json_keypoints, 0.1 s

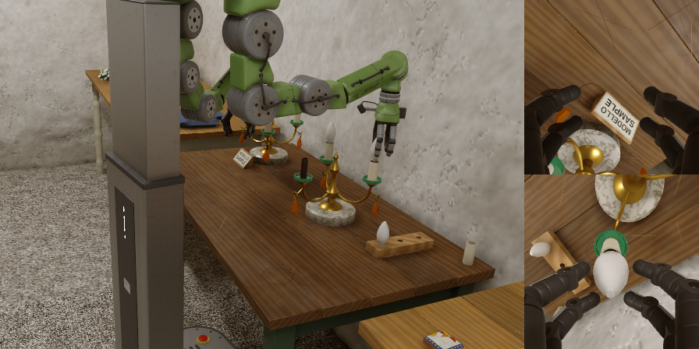R 563 -218 257, 0 0 -100, 65 76 0, 43, tips 18 -29 147, 18 30 147, -18 21 145, -18 -21 145. L 440 407 160, 0 0 -100, -55 83 0, 63, tips 19 40 147, 18 -39 146, -18 -40 147, -18 40 146. Base. Camera -631 -1264 722, 55 76 -34, 82 -57 5
{"right": {"points": [563.6, -217.9, 377.2, 543.0, -241.5, 257.2, 583.5, -193.6, 257.2], "thumb": [18.4, -29.0, 146.6], "index": [18.4, 29.7, 146.9], "middle": [-18.4, 20.6, 144.5], "ring": [-18.4, -20.8, 144.7]}, "left": {"points": [440.7, 407.7, 279.9, 417.3, 442.0, 159.8, 463.5, 372.6, 159.9], "thumb": [18.8, 39.9, 146.5], "index": [18.4, -39.5, 146.4], "middle": [-18.4, -39.7, 146.6], "ring": [-18.4, 39.8, 146.4]}, "base": [0.0, 0.0, 0.000]}

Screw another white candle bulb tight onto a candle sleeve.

{"right": {"points": [566.7, -209.6, 376.1, 559.4, -240.4, 256.1, 572.8, -178.5, 256.1], "thumb": [18.4, -29.6, 146.4], "index": [18.4, 30.1, 146.9], "middle": [-18.4, 27.9, 146.3], "ring": [-18.4, -27.6, 146.5]}, "left": {"points": [440.6, 407.5, 279.7, 417.1, 442.0, 159.6, 463.4, 372.3, 159.7], "thumb": [18.8, 39.3, 146.5], "index": [18.4, -39.7, 146.5], "middle": [-18.4, -40.0, 146.6], "ring": [-18.4, 39.3, 146.5]}}
